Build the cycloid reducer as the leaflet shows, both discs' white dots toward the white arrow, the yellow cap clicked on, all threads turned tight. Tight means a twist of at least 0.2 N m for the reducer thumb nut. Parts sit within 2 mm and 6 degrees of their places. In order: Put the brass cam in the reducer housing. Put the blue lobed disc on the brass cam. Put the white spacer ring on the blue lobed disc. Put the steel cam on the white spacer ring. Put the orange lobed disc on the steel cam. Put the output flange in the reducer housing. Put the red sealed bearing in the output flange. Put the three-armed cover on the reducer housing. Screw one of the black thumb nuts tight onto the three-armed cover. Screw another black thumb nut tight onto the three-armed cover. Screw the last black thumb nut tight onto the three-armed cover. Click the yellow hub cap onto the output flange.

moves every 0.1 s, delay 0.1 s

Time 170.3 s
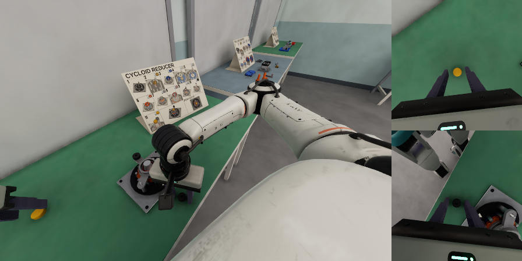C542 R487617294500600500403500522048e547549339 L377610284484594531589500545053e376545189

hold
hold
hold
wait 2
R500490500500499500500
R499480500500497500500
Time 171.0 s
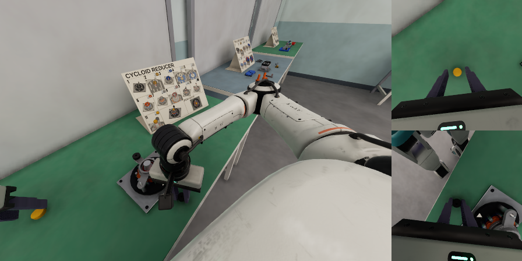C542 R487617294500600500402500522026e547549339 L377610284484594530589500545053e376545189

R495471501500491499500
R489466501500485499500
R479464503500482500500
R471466504500480500500
R463471505500479500500
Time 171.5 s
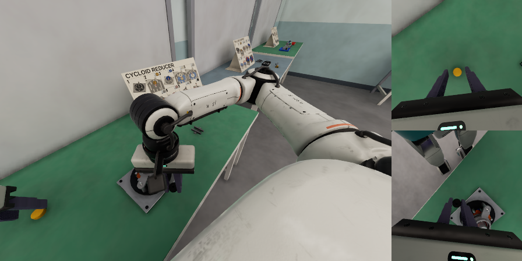C542 R480599295500600500400500498026e542541340 L377610284484594530589501545053e376545189

R458478506500479500500
R460487506500481500500
R464495505500484501500
R472503504500488501500
R480508503500492501500
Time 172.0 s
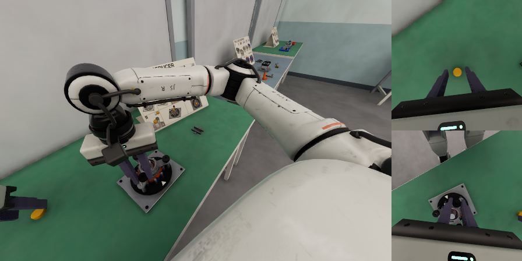C542 R460591298501600499407501464026e525536336 L377610284484594530589501545053e376545189

R490511502
R497511501501499501500
R500508500
R500504500
hold
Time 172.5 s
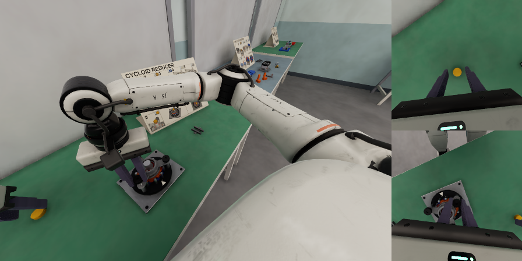C542 R456596299500600500409500459026e521538334 L377610284484594531589500545053e376545189

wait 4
R500501500
R501503499
R501505499
R501506500
R500506500
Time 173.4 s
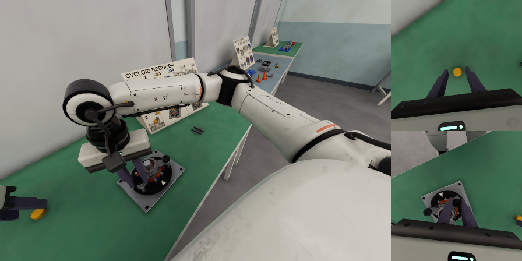C542 R456597299500600500409500459026e521539334 L377610284484594531589500545053e376545189

R500506500
R500505499
R500503500
hold
hold
R500502500500524500500
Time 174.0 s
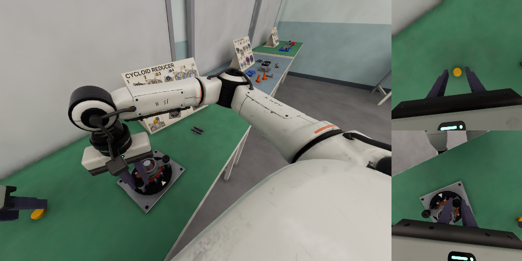C542 R456600299500600500409500459026e522540335 L377610284484594531589500545053e376545189

R500502500500548500500
R500502500500556500500
R501502500500557500500
R501502500500557499500
R501502500500557499500e501495500
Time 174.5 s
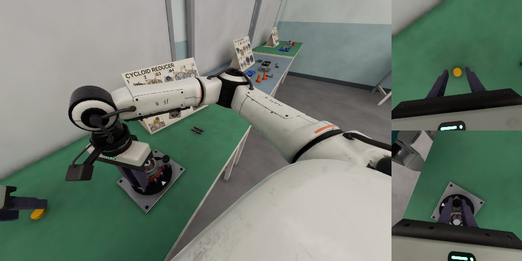C542 R456600299500600500406500535026e522540335 L377610284484594531589500545053e376545189

R501501500500557500500
R502501500500557499500
R502501500500557499500
R502501499500557499500
R502501499500557499500
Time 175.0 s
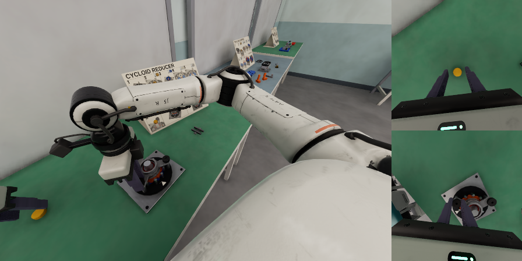C542 R456600299499600500485500599026e522539335 L378610284484594530589500545053e376545189

R502501499500557499500
R502501499500557499500
R502501498500558499500
R502501498500558499500
R502501498500557499500
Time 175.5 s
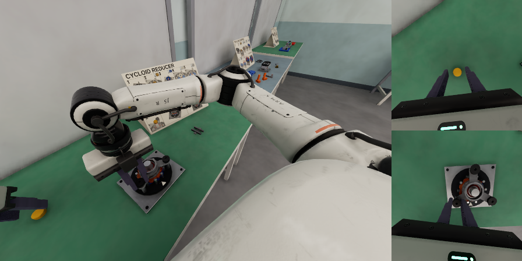C542 R456600299499600500580500560026e522538335 L377610284484594530589500545053e376545189

R501501498499556499500
R501501498499557499500
R501501498500557499500
R501501498500553499510
R500501498499533499507
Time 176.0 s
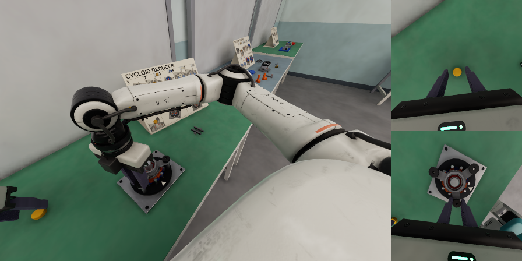C542 R456600299500600501591501458026e522538335 L377610284484594530589500545053e376545189

R500501498499512499500
hold
hold
R500500500500500500500
R500500500500496500500
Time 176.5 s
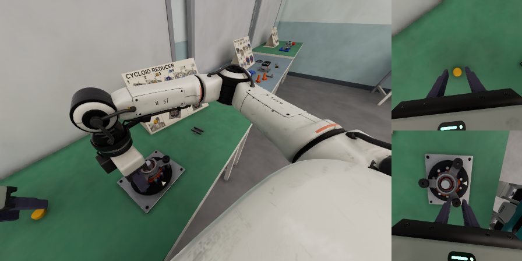C542 R456600299500600500575500433033e522538335 L377610284484594530589500545053e376545189

R500500500500476500500
R500500500500454500500
R500500500500444500500
R500500500499442500500
R500500500499441500500
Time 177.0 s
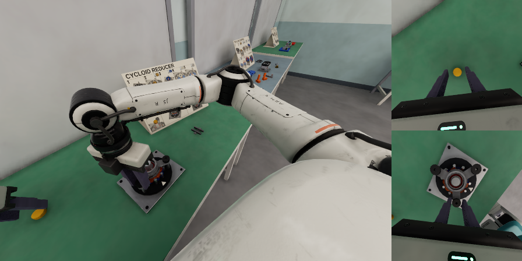C542 R456600299501600500599499485033e522538334 L377610284484594531589500545053e376545189

R500500500500442501500
R500500500500442501500
R500500500499442500500
R500500500499442500500
R500500500500442500500
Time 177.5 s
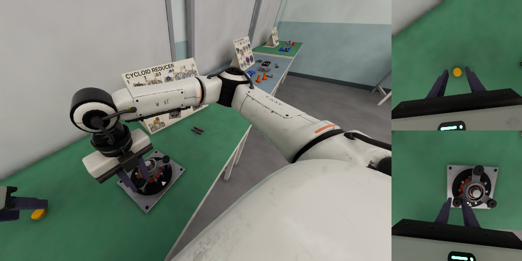C542 R456600299500600500558500582033e522539335 L377610284484594531589500545053e376545189

R500500500500442500500
R500500500500441500500
R500500500499442501500
R500500500499442501500
R500500500500442500500
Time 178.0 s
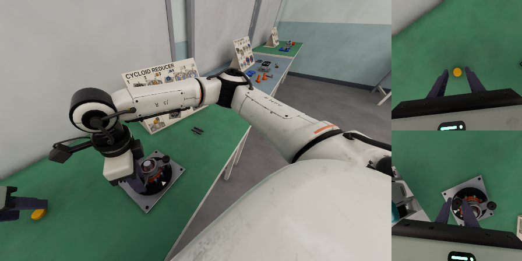C542 R456600299500600500453500588033e522540335 L377610284484594531589500545053e376545189

R500500500500442500500
R500500500500442500500
R500500500500442500500
R500500500500442500500
R500500500499442500500
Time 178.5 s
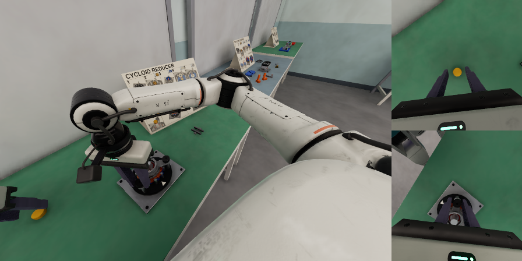C542 R456600299500600500400500498033e522541335 L377610284484594531589500545053e376545189

R500500500499442500500
R500500500500442500500
R500500500500442500500
R500500500500441500500
R500500500500441500500
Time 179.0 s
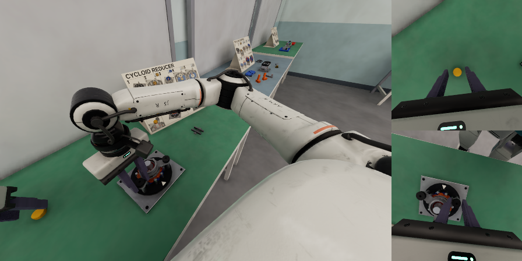C542 R456600299500600500457500410033e522541335 L377610284484594531589500545053e376545189

R500500500500446500480
R500500500500467500500
R500500500500488500500
hold
hold
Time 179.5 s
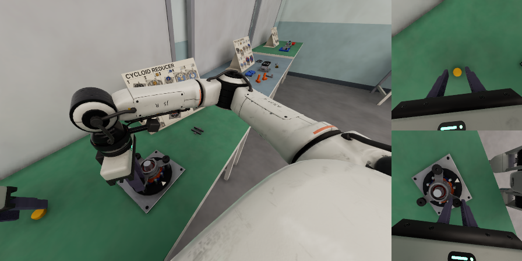C542 R456600299500600500530500405025e522541334 L377610284484594530589500545053e376545189

hold
R501500499500525500500
R501500499500550500500
R501500499500558500500e501496501
R500500499500559500500
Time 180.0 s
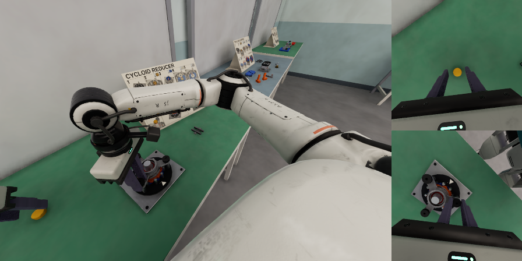C542 R456600299500600500483500401025e522541334 L377610284484594530589500545053e376545189

R500500499500559500500
R501500499500559500500
R501500499500559499500
R501500499500559499500
R501500499500559499500
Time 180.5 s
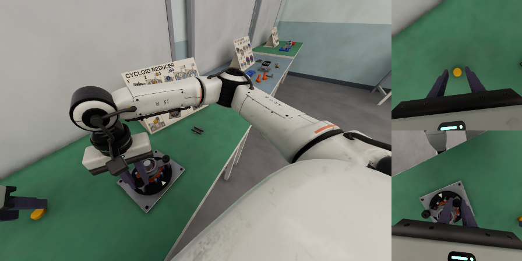C542 R456600299500600500405500470025e522540335 L377610284484594530589500545053e376545189

R501500499500559499500
R501500499500559499500
R501500499500559499500
R501500499500559499500
R501500499500560499500
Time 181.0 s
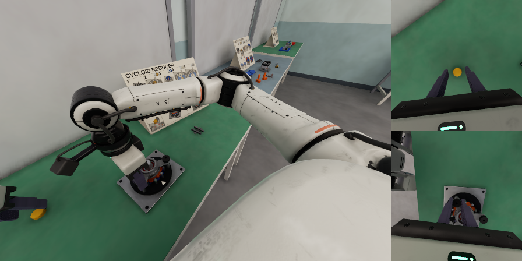C542 R456600299499600500430500572025e522540335 L377610284484594530589500545053e376545189

R501500499500560499500
R501500499500559499500
R501500499500559499500
R501500499500559499500
R501500499500559499500
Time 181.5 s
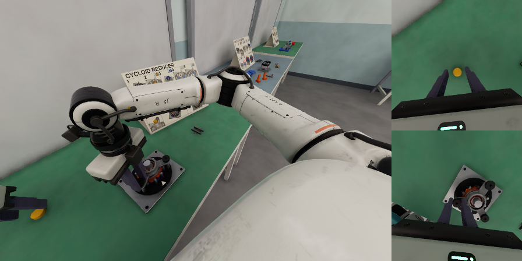C542 R456600299500600500533500594025e522539335 L377610283484594530589500545053e376545189

R501500499500559500500
R501500499500559500500
R501500499500559499500e500496500
R501500499500559499500
R501500499500559500500
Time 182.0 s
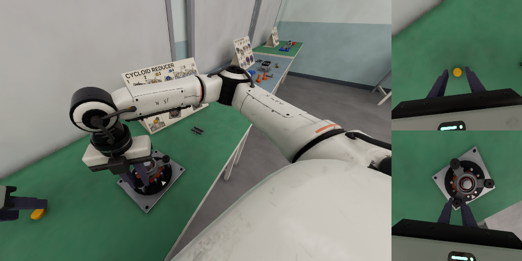C542 R456600299500600500599500513025e522538335 L377610284484594531589500545053e376545189

R501499499500559499500
R501499499500555499510
R501499499500535500508
hold
hold
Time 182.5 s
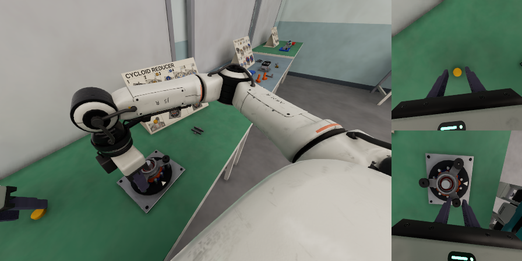C542 R456600298500600500575500433035e522538335 L377610284484594530589500545053e376545189

R500500500500497499500
R499500500500476500500
R499500500500454500500
R500500500499444500500
R500500500499442500500
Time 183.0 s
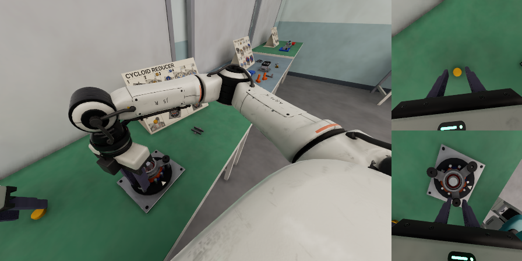C542 R456600298500600500596500474033e522538335 L377610284484594531589500545053e376545189

R500500501500442501500
R500500500500442501500
R500500500500442500500
R500501500500442500500
R500501500500442500500
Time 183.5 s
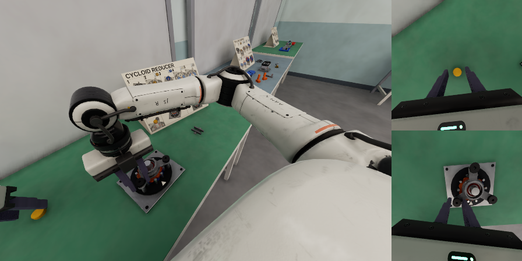C542 R456600299500600500567500574033e522539335 L377610284484594531589500545053e376545189

R501500500500442500500
R500500500499441500500
R500500500499441500500
R500500500500442500500
R500500500500442500500
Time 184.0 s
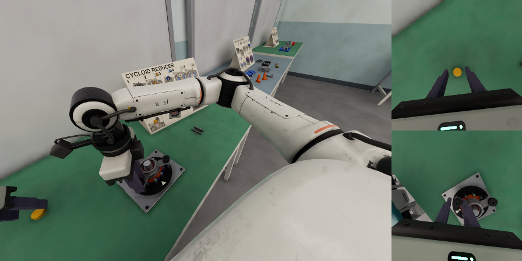C542 R456600299500600500463500593033e522540335 L377610284484594530589500545053e376545189

R500500500499442500500
R500500500499442500500
R500500500500442501500
R499499500500442501500
R500499500500442500500
